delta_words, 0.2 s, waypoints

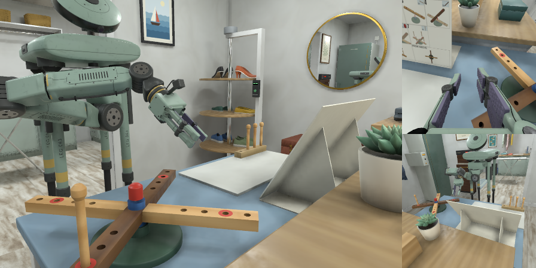R -14 137 696, 65 62 -44, -56 -1 -83, 34. Base. Camera 315, 0 19 98, 100 0 0

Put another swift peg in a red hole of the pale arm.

R right 24 down 7 away 52 ccw 5 B500500500
